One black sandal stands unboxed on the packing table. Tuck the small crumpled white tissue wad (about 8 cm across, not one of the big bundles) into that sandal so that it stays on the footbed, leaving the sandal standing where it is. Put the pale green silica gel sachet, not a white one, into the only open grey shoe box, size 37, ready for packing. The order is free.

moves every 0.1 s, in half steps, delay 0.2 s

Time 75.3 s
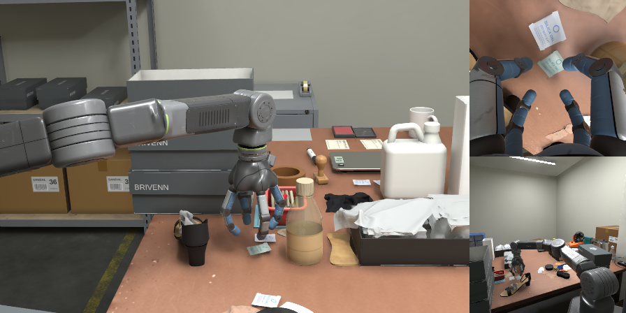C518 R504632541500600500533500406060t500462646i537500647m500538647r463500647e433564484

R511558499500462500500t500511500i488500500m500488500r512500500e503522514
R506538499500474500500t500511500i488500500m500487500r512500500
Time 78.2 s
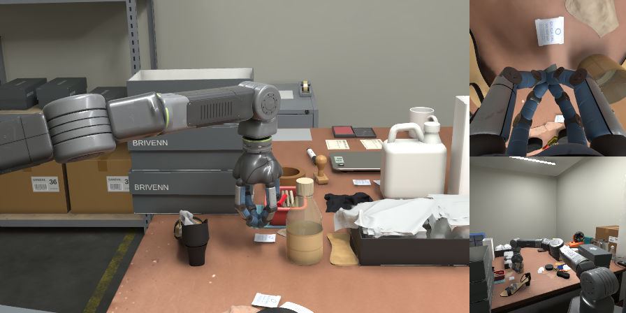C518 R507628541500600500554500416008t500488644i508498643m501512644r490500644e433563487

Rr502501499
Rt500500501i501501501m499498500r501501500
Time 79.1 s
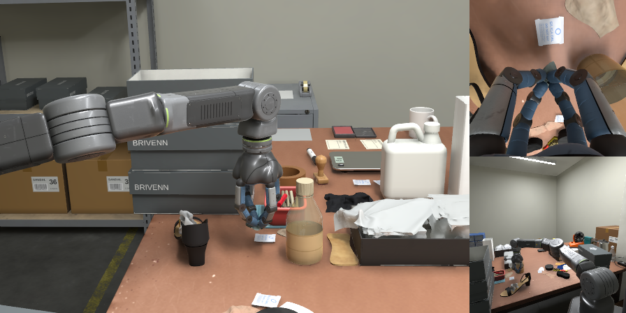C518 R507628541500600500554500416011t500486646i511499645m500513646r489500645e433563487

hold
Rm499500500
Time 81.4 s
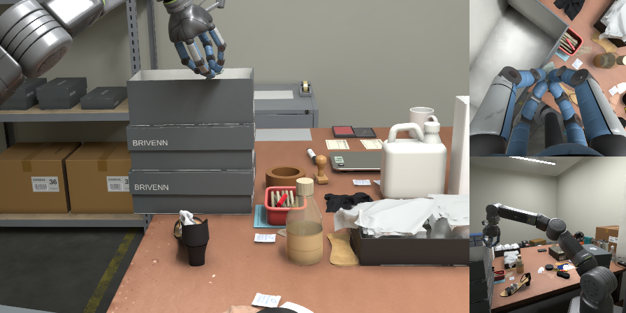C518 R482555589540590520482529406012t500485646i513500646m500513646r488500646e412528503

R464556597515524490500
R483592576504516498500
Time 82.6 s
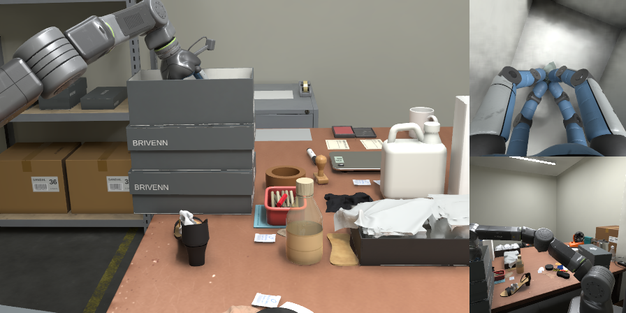C518 R477583614546587515462535414012t500485646i513500646m500513646r488500646e414541521

hold
Rr499500500
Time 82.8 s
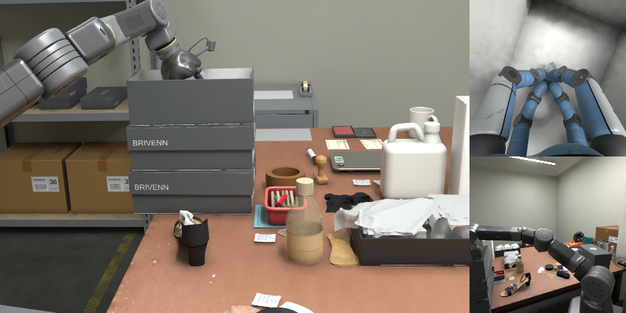C518 R477583614546587515462534414012t500485646i513500646m500513646r488500646e414541521

Rt500497501i505500501m500504501r495500501
R500498500t500492501i510500501m500509501r490500501
Rt500491500i511500500m500511500r488500500
Rr491500500
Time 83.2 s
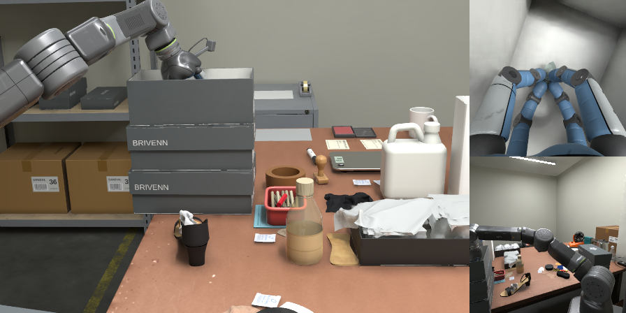C518 R477583614546587515462534414014t500484646i513500646m500514646r487500646e414541521

Rt500497500i505500500
hold
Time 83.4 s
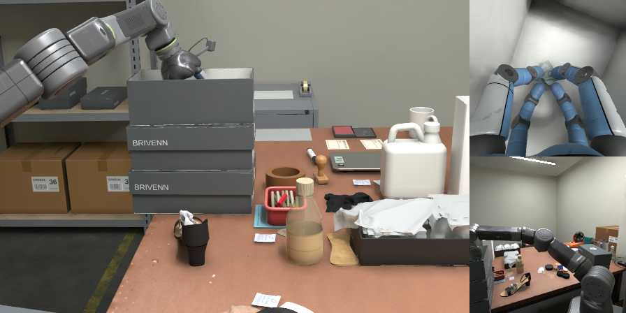C518 R477583614546587515462534414026t500478647i520500646m500520647r480500646e414541521

hold
R500492500502500499500
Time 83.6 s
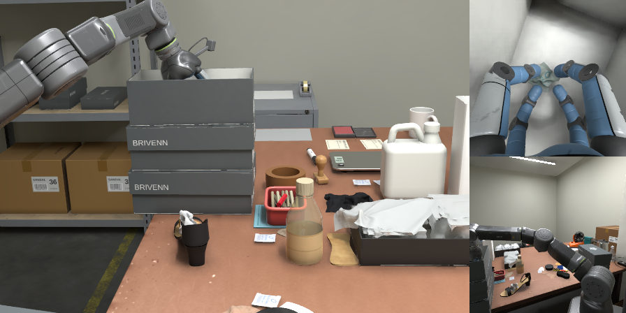C518 R477583614546588515462534414032t500476646i523500646m500523646r476500646e414541521

R500472500503500496500
R500444500507500492500
R497414499511500490500
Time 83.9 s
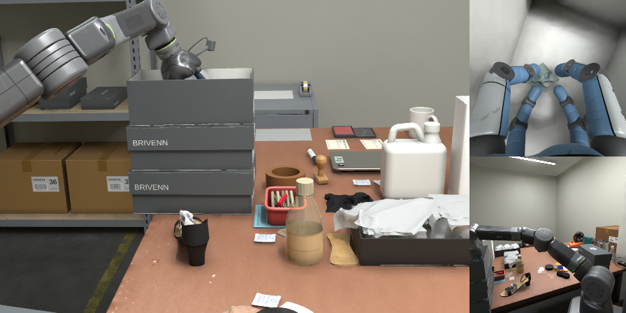C518 R477583614546587515462534414034t500475647i525500646m500525647r475500647e414541521

R491392496512500489500
R476384492511500490500
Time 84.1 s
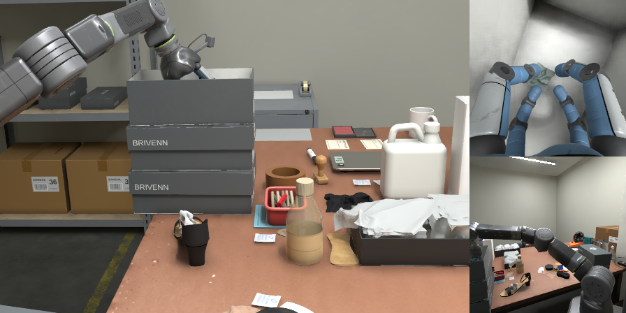C518 R477580614548587516463536414034t500475647i525500646m500525647r475500647e414540520

R454386485506500495500
R431400479496500502500
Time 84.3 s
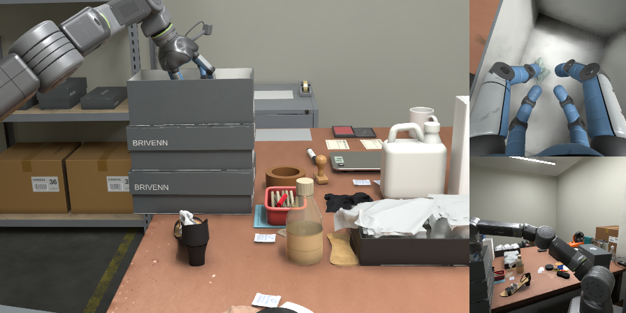C518 R477571614550584519464540416034t500475647i525500646m500525647r475500647e413537519

R418416476489500510500
R418436476486500512500e476480510
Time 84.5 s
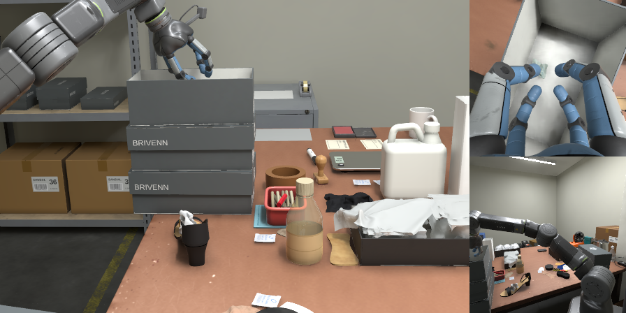C518 R474562613552583521465543417034t500475647i525500646m500525647r475500647e411533517

R431454479488500511500e494502514
R457474486e505512509
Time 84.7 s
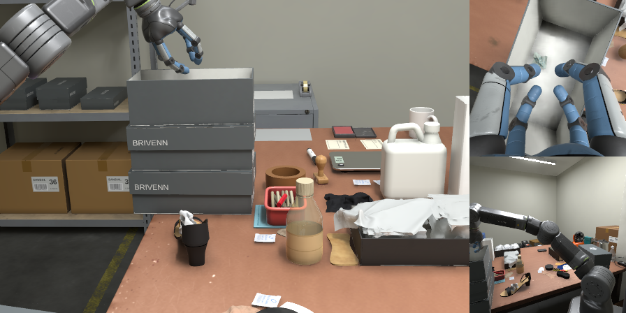C518 R467554611551584519465541416034t500475647i525500646m500525647r475500647e408530516

R478488493496500505500
hold
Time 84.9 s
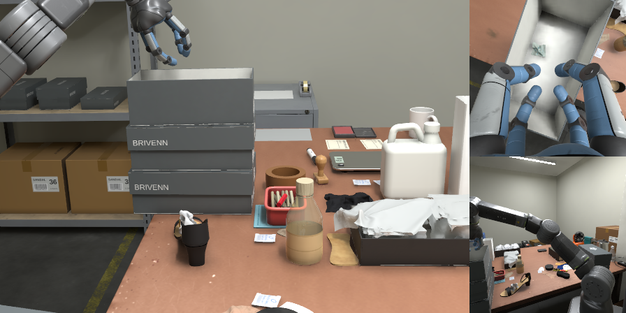C518 R461550609548586516463536414034t500475647i525500646m500525647r475500647e407529517

hold
hold
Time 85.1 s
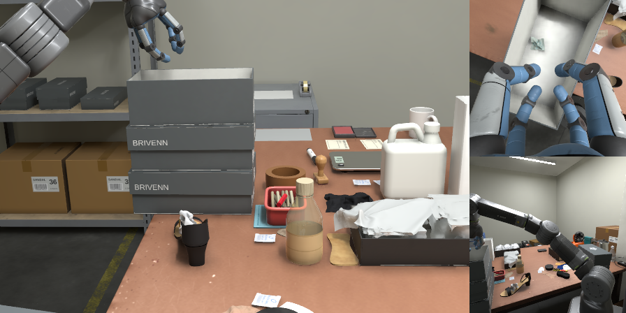C518 R459549608547587515463535414034t500475647i525500646m500525647r475500647e408530518

R500500500
hold
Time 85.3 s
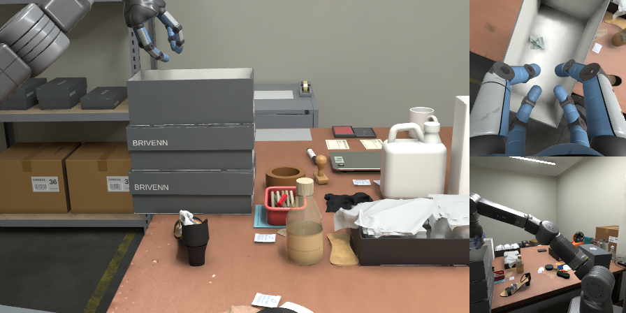C518 R458548608546587515463534414034t500475647i525500646m500525647r475500647e408531518

hold
hold
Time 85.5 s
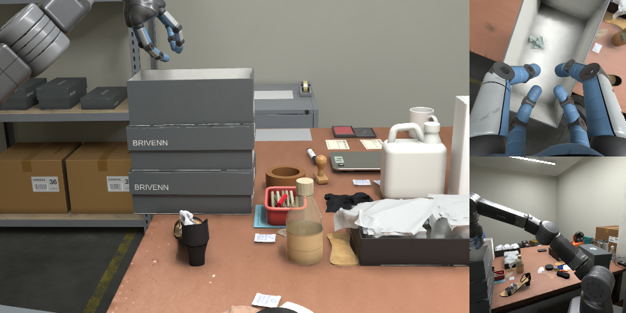C518 R458548608546587515463534414034t500475647i525500646m500525647r475500647e408531518

hold
hold
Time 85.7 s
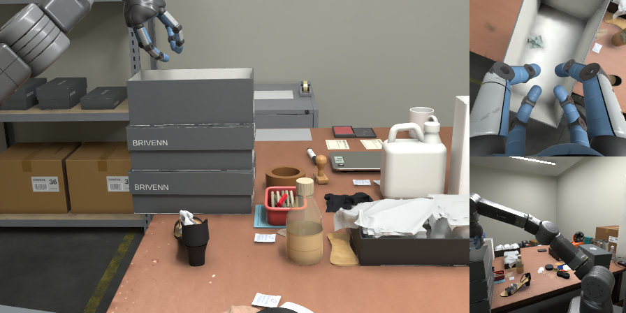C518 R458548608546587515463534414034t500475647i525500646m500525647r475500647e408531518

hold
hold
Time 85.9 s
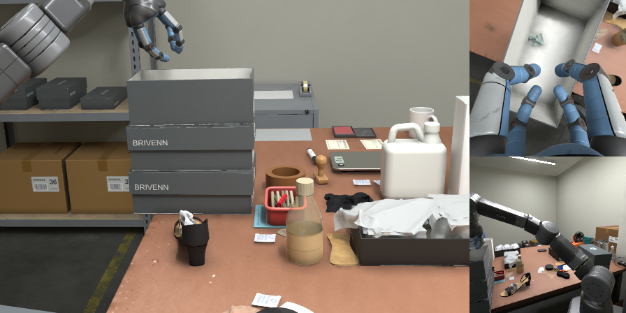C518 R458548608546587515463534414034t500475647i525500646m500525647r475500647e408531518

hold
hold
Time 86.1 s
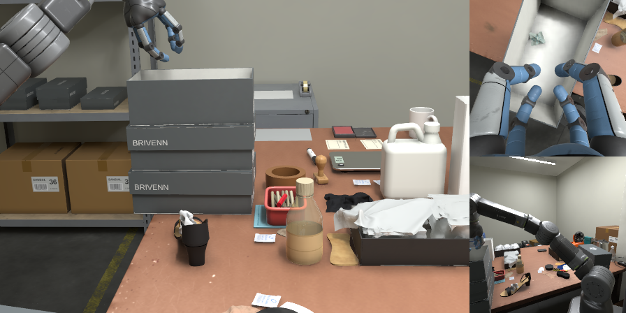C518 R458548608546587515463534414034t500475647i525500646m500525647r475500647e408531518

hold
hold
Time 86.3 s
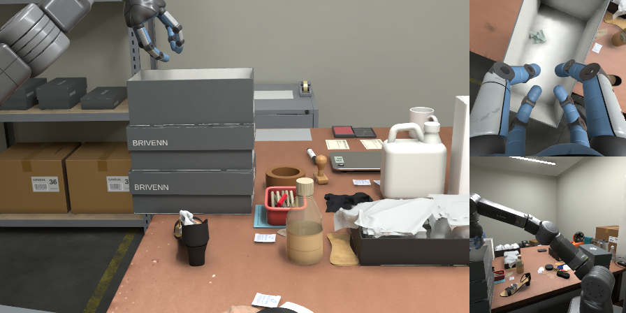C518 R458548608546587515463534414034t500475647i525500646m500525647r475500647e408531518

hold
hold
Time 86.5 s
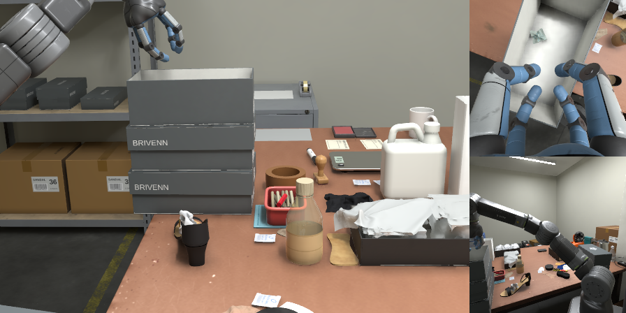C518 R458548608546587515463534414034t500475647i525500646m500525647r475500647e408531518

hold
hold
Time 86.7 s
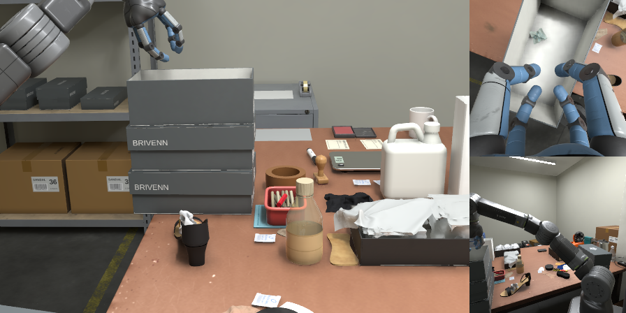C518 R458548608546587515463534414034t500475647i525500646m500525647r475500647e408531518

hold
hold
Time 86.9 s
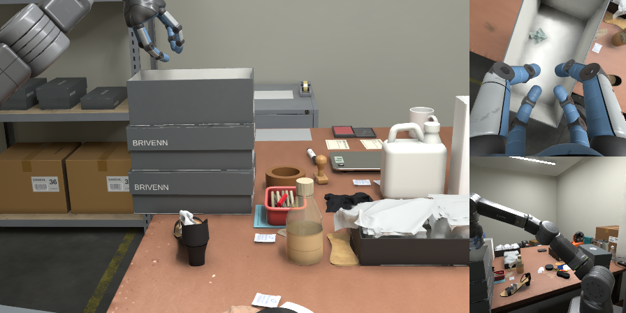C518 R458548608546587515463534414034t500475647i525500646m500525647r475500647e408531518

hold
hold
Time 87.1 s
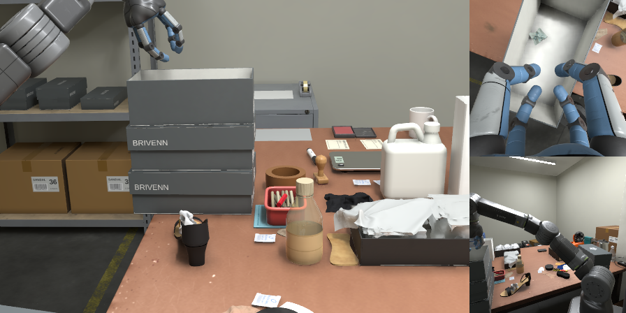C518 R458548608546587515463534414034t500475647i525500646m500525647r475500647e408531518

hold
hold
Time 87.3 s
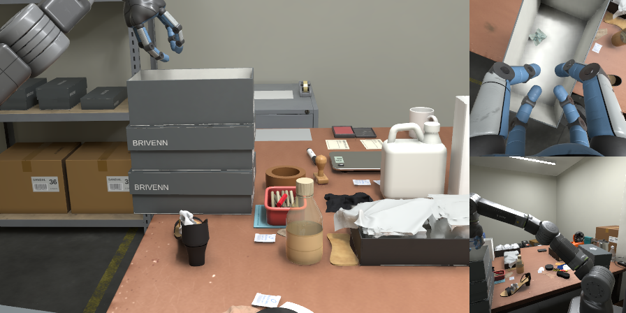C518 R458548608546587515463534414034t500475647i525500646m500525647r475500647e408531518

hold
hold
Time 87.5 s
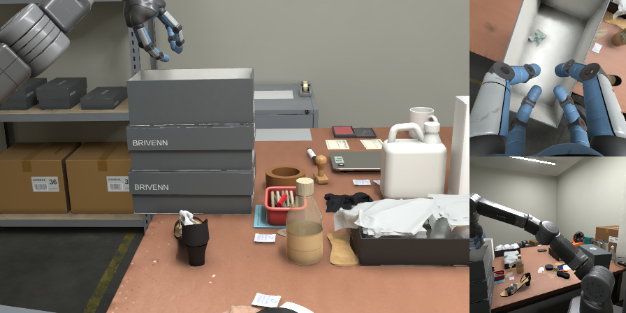C518 R458548608546587515463534414034t500475647i525500646m500525647r475500647e408531518

hold
hold
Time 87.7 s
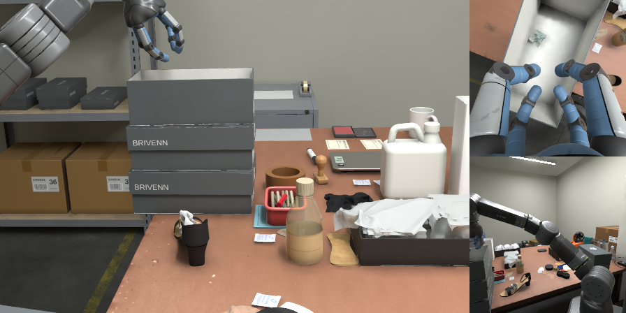C518 R458548608546587515463534414034t500475647i525500646m500525647r475500647e408531518

hold
hold
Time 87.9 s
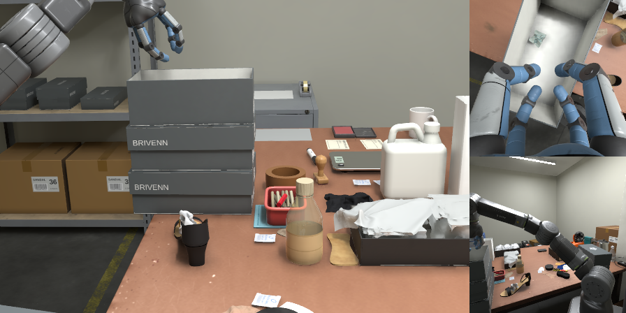C518 R458548608546587515463534414034t500475647i525500646m500525647r475500647e408531518

hold
hold
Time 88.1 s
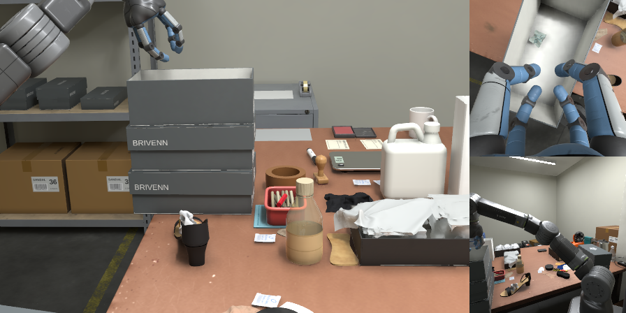C518 R458548608546587515463534414034t500475647i525500646m500525647r475500647e408531518

hold
hold
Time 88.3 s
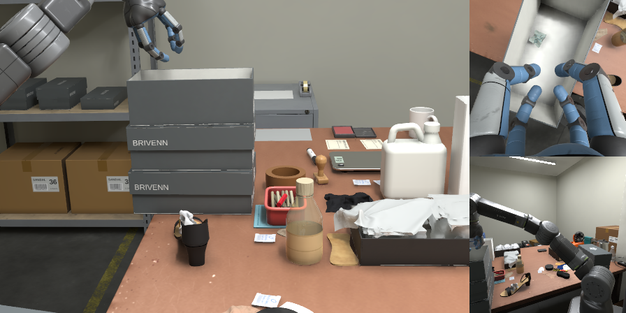C518 R458548608546587515463534414034t500475647i525500646m500525647r475500647e408531518

hold
hold
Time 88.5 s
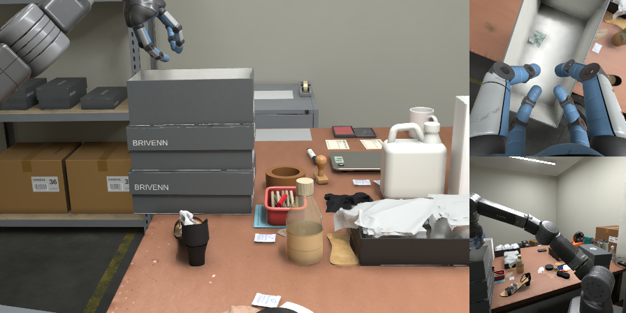C518 R458548608546587515463534414034t500475647i525500646m500525647r475500647e408531518

done
